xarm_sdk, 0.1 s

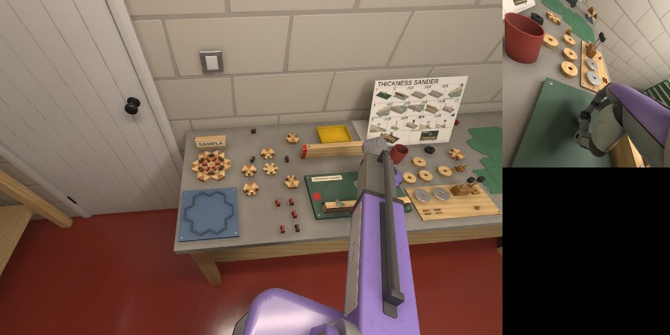R 691 -137 35, 0 0 -100, 1 -100 0, 0, tips 18 32 104, 18 62 105, 6 33 73, -8 29 67, -17 31 59. Base. Camera 26 196 831, 57 20 -80, 33 -94 0
arm.set_servo_cartesian([690.5, -137.5, 34.9, -179.9, 0.2, 0.3])
arm.set_gripper_position(3)
arm.move_thumb(18.4, 32.3, 103.6)
arm.move_index(18.2, 62.3, 104.6)
arm.move_middle(6.4, 32.9, 73.2)
arm.move_ring(-7.9, 28.9, 67.1)
arm.move_little(-16.8, 31.1, 59.3)
base.move(0.0, 0.0, 0.0)

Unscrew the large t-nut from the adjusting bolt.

arm.set_servo_cartesian([690.6, -138.9, 32.6, -179.9, -0.3, 27.8])
arm.set_gripper_position(0)
arm.move_thumb(17.4, 35.3, 101.6)
arm.move_index(19.2, 56.3, 101.6)
arm.move_middle(6.4, 32.8, 73.0)
arm.move_ring(-7.9, 29.0, 64.1)
arm.move_little(-15.8, 31.1, 58.3)
